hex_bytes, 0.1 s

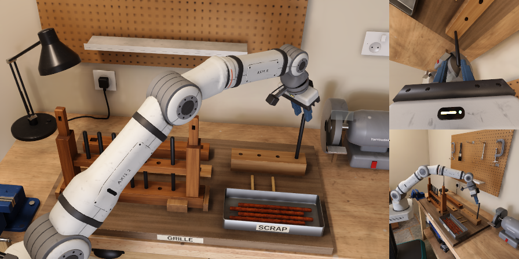R 329 735 1113, 33 91 25, -61 0 79, 30. Camera 1001, 1 58 81, 100 -1 0

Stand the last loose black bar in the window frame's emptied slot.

7E882B880800800800B95
